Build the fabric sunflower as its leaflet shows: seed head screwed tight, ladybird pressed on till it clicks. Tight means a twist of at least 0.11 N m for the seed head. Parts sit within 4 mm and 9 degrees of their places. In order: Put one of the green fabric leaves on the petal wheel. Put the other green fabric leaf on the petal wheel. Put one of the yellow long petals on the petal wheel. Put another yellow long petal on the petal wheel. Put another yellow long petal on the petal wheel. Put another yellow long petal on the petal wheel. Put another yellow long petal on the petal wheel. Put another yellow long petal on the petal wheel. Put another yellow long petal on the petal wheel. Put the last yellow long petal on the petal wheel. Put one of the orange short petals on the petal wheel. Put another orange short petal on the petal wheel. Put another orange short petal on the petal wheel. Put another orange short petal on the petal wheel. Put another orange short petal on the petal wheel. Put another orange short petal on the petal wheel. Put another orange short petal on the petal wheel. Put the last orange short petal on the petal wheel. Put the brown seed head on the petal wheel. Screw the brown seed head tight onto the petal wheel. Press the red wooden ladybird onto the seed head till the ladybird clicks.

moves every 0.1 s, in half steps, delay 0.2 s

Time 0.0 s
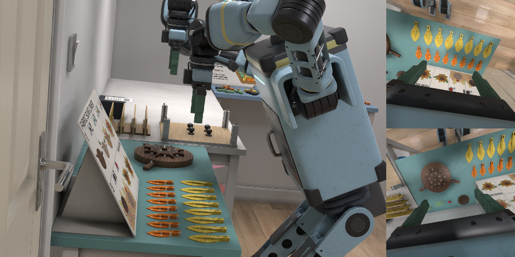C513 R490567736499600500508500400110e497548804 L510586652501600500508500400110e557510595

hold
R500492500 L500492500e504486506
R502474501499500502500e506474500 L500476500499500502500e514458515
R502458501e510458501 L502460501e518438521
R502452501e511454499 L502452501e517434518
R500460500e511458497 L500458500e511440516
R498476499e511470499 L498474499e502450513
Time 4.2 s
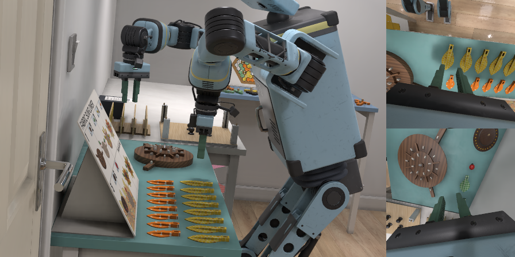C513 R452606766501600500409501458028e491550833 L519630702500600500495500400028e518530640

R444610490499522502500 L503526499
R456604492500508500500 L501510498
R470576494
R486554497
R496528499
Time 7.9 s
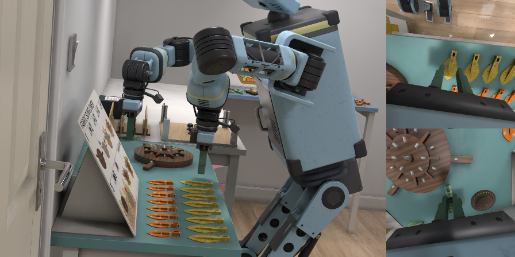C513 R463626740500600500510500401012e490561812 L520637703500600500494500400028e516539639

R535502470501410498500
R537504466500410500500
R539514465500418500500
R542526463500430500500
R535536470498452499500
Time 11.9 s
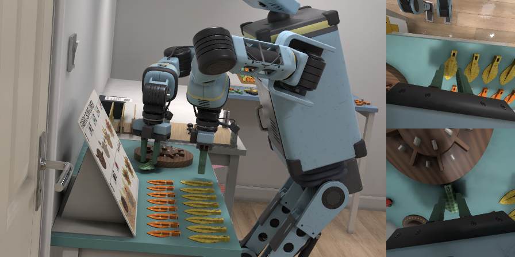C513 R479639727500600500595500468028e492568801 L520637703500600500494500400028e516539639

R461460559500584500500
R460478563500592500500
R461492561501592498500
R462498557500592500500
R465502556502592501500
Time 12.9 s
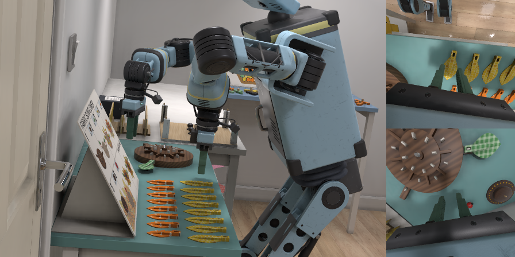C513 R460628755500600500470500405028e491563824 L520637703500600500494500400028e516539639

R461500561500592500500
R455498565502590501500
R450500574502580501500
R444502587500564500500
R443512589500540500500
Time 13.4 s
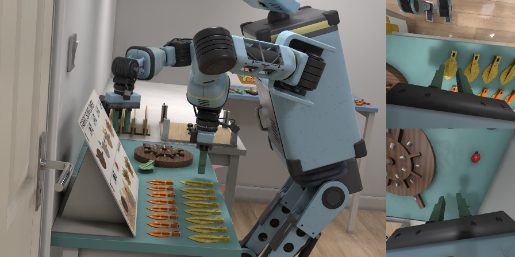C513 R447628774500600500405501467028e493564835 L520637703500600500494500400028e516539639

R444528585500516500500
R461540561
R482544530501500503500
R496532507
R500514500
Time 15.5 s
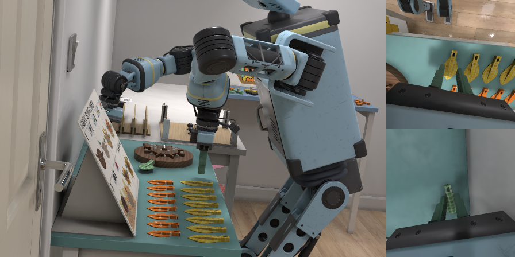C513 R429643792482598498403482487009e497571841 L520637703500600500494500400028e516539639

R502500501
R502478501
R504450501
R527424496e502454532
R559418494501498498500
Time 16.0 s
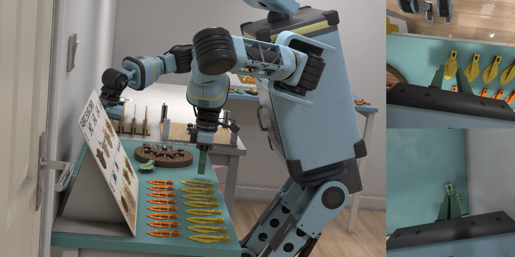C513 R429640792482598499403482487003e497570842 L520638703500600500494500400028e516539639

R590440494503488492500
R614472492504478487500
R627494492504468480500
R627504492505464478500
R613524491504470480500
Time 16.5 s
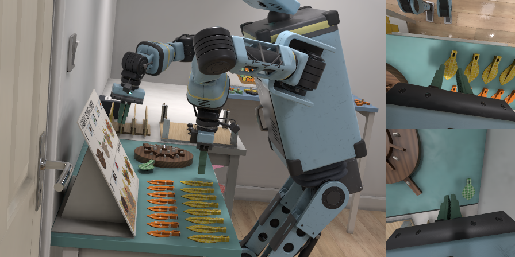C513 R455625790489599499405490471003e501561856 L520637703500600500494500400028e516539639

R593542493501478485500
R556548497501488492500
R521542501501496496500
R504524499
hold
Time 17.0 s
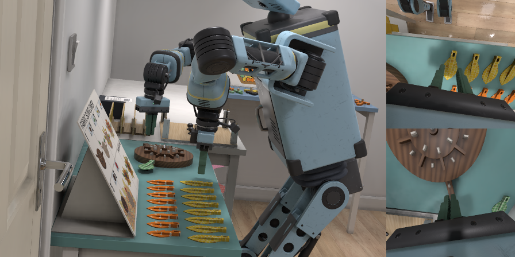C513 R474634789499600500411500455003e504564860 L520637703500600500494500400028e516539639

hold
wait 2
R485480499498500499525
R468462502500506500500
R435464506500526500500e485476482
R405478508500542500500
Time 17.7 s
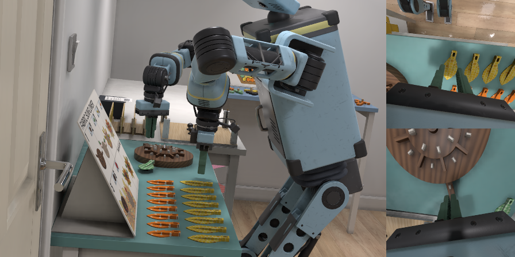C513 R472633789500600500410500456018e504564859 L520637703500600500494500400028e516539639

R389488511500542500500
R387500511500532500500
R391518510499518502500
R404536510501506503500
R439544507
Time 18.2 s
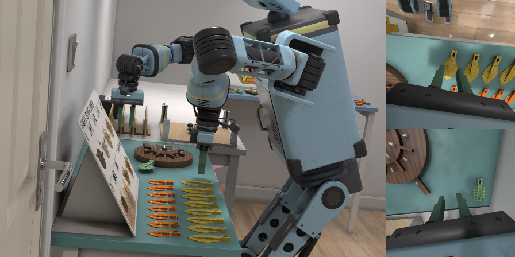C513 R446629791501600500401501486028e497563846 L520637703500600500494500400028e516539639

R476540503
R497526503
hold
R500502500
hold
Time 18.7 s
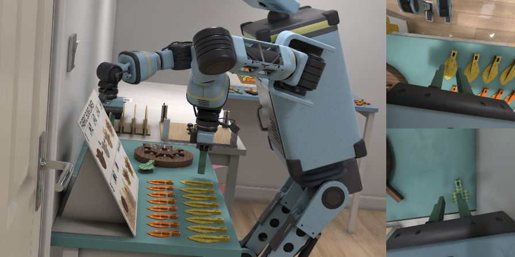C513 R435638793500600500401500487028e495567839 L520637703500600500494500400028e516539639

hold
hold
R488506498499500510500
R476514496499500523500
R473518497497500527500
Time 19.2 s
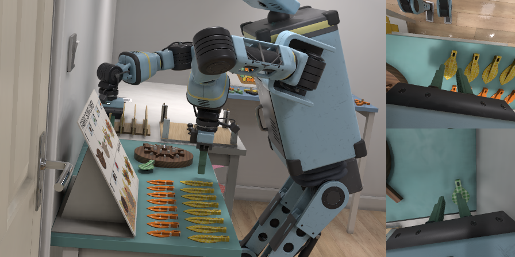C513 R434638792499600500401499487028e495567839 L520637703500600500494500400028e516539639

R475518498497500527500
R484520499499502516500
R494520498
R499512497
R498504499
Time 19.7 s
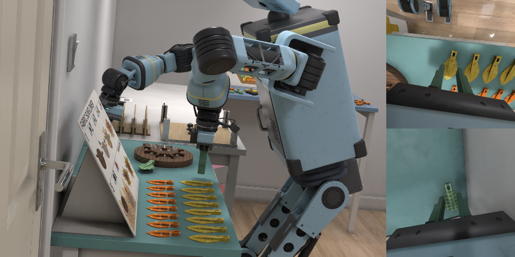C513 R429643792480598499403480488028e496570841 L520637703500600500494500400028e516539639

hold
hold
R499500502500500500478
hold
R500500500
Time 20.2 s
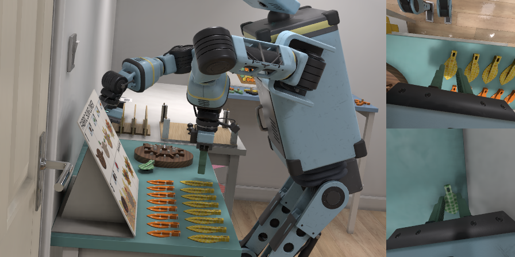C513 R428644792480598499403480488027e496570841 L520637703500600500494500400028e516539639

hold
R500502500
R500478500
R504450499
R528422497
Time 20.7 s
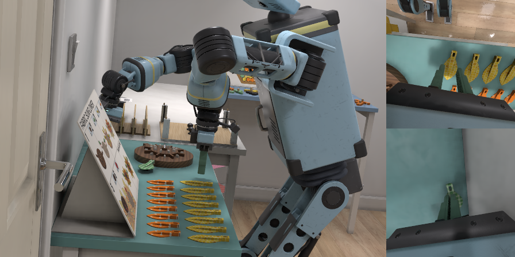C513 R428642792480598499403480488003e496569842 L520638703500600500494500400028e516539639

R561418495500498500500
R592442495503488492500e518462554
R616474492505476485500
R627494492505468478500
R629502492506464475500
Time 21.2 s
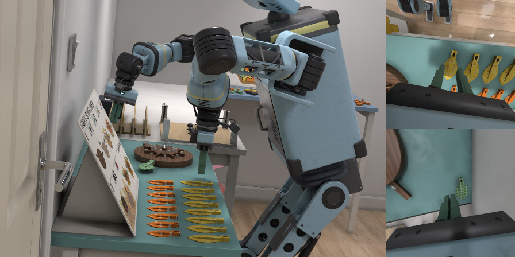C513 R444626791482598499403483481003e499561852 L520638703500600500494500400028e516539639

R616522492505468478500
R595542494501476484500
R556548497499486489500
R521542501
R504526499
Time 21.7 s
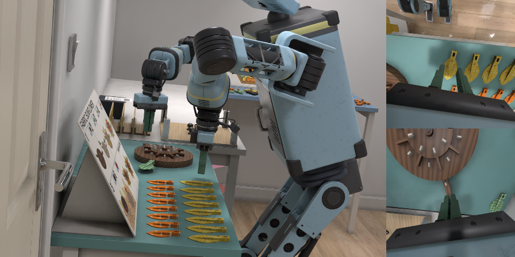C513 R473631789499600500410499456003e504562859 L520637703500600500494500400028e516539639

hold
hold
hold
hold
R487480502500502500526
R470462503500506500500e492474493
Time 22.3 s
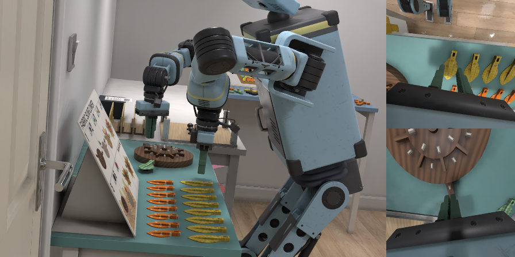C513 R474636789500600500411500455003e504565859 L520637703500600500494500400028e516539639

R435464506500526500500
R405476508502544501500
R389490510502544501500
R385500510500534500500
R391520510500518500500
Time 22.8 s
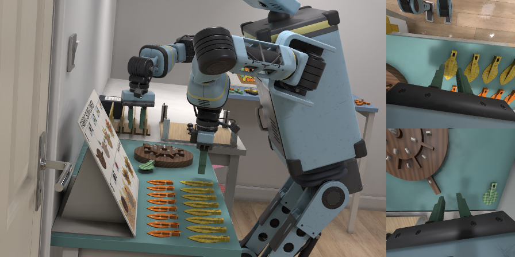C513 R455628791500600500402500480029e500561853 L520638703500600500494500400028e516539639

R402536510
R439542505
R478540503
R496526501
hold
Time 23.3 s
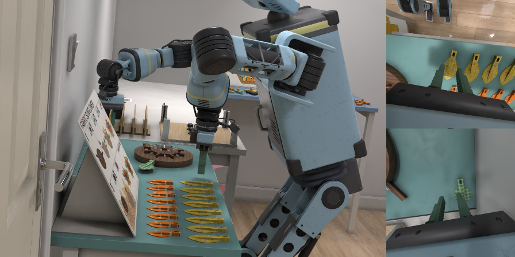C513 R435637792501600500401501488029e495566838 L520638703500600500494500400028e516539639

R500500500
hold
hold
R487506500499502515500
R473512497499502529500
R471516499497500533500
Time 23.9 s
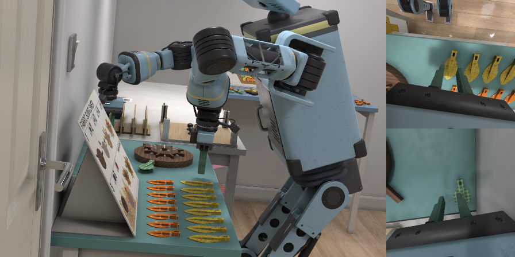C513 R434638792499600500401499488029e495567838 L520637703500600500494500400028e516539639

R473516497496500530500
R482520498497500520500
R491520497499500508500
R496514499
hold
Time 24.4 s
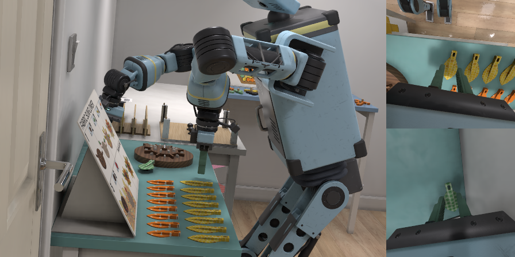C513 R428643792475597498404475489029e497569843 L520637703500600500494500400028e516539639

hold
R500500500499500502478
hold
hold
hold
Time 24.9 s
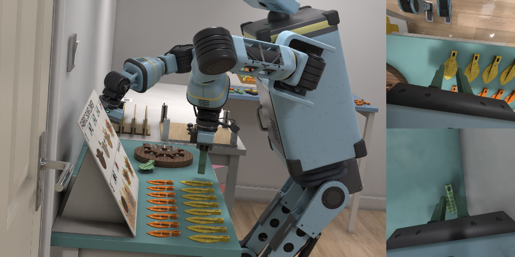C513 R427644792474596498404474489010e497570843 L520637703500600500494500400028e516539639

R499500502
R499476502
R504448499
R528424497
R561418495501498498500e512450546
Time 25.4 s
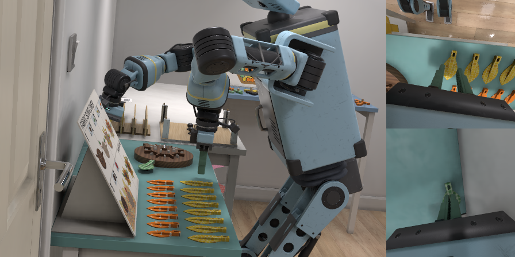C513 R427640792474597498404474489003e497569844 L520638703500600500494500400028e516539639

R594440496504488489500
R618474493506476481500
R631496493507466473500
R631504493508462469500
R618522495504468474500
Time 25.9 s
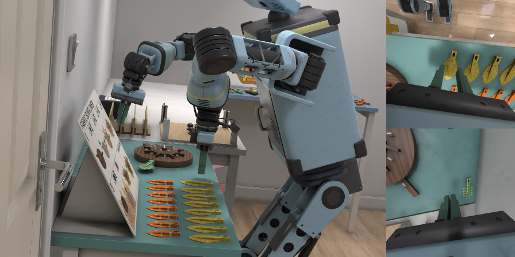C513 R450625790483598498404483476003e501559855 L520638703500600500494500400028e516539639

R596542496503476480500
R558548496502486488500e504518501
R522544499e499514496
R504526499
hold
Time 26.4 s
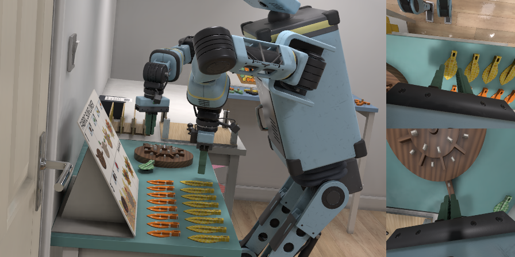C513 R474633789500600500411500455003e504562859 L520637703500600500494500400028e516539639

hold
hold
hold
R487480500500502500525
R468462502500506500500
R433464505500526500500
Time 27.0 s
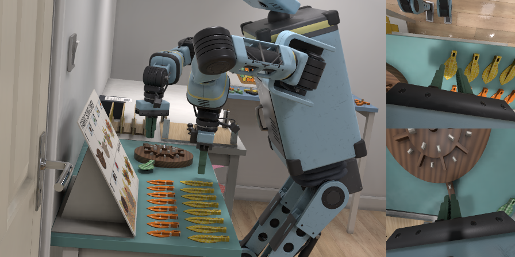C513 R473634790500600500410500455013e503562859 L520637703500600500494500400028e516539639

R405478508500546500500
R389490510500546500500
R387500509500534500500
R391518510501520503500
R404536510
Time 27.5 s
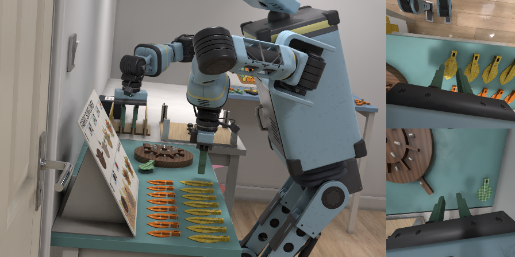C513 R451628791501600500401501484028e500561853 L520637703500600500494500400028e516539639

R441544506
R476540503
R496524501
R500508500
hold
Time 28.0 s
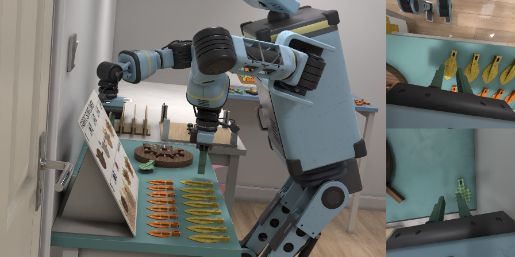C513 R435638792500600500401500490028e495566838 L520637703500600500494500400028e516539639

hold
hold
R485506499499500515500
R471514499499500529500
R469516498497500535500
R472516497497500533500
